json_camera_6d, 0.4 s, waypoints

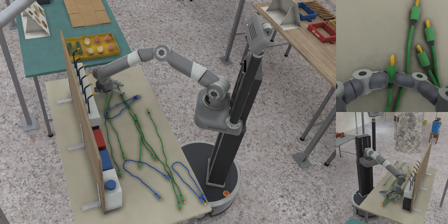R -419 -144 2299, -4 32 95, 98 -15 10, 7, tips 0 -17 157, 30 106 171, 0 13 161, -30 104 173. Base. Camera 2454, 9 -68 -73
{"arm": {"position": [-0.419, -0.144, 2.299], "rotation": [-0.168, -0.936, 0.309, 0.985, -0.145, 0.095], "gripper": 0.007, "thumb": [0.000, -0.017, 0.157], "index": [0.030, 0.106, 0.171], "middle": [0.000, 0.013, 0.161], "ring": [-0.030, 0.104, 0.173]}, "base": [0.000, 0.000, 0.000]}

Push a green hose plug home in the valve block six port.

{"arm": {"position": [-0.418, -0.157, 2.286], "rotation": [-0.247, -0.936, 0.250, 0.966, -0.217, 0.144], "gripper": 0.000, "thumb": [0.000, -0.008, 0.152], "index": [0.030, 0.098, 0.176], "middle": [0.000, -0.005, 0.151], "ring": [-0.030, 0.106, 0.171]}, "base": [0.000, 0.000, 0.000]}
